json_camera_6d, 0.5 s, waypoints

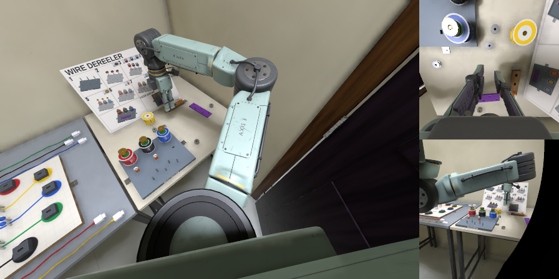R -193 -160 656, 0 61 80, -68 -58 44, 21. Base. Head -10 54. Camera 1338, 0 -59 -81
{"arm": {"position": [-0.193, -0.160, 0.656], "rotation": [-0.733, 0.540, -0.414, -0.680, -0.584, 0.443], "gripper": 0.021}, "base": [0.000, 0.000, 0.000], "head": [-0.166, 0.938]}

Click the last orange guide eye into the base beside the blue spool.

{"arm": {"position": [-0.169, -0.254, 0.791], "rotation": [-0.733, 0.546, -0.406, -0.680, -0.589, 0.436], "gripper": 0.021}, "base": [0.000, 0.000, 0.000], "head": [-0.166, 0.938]}
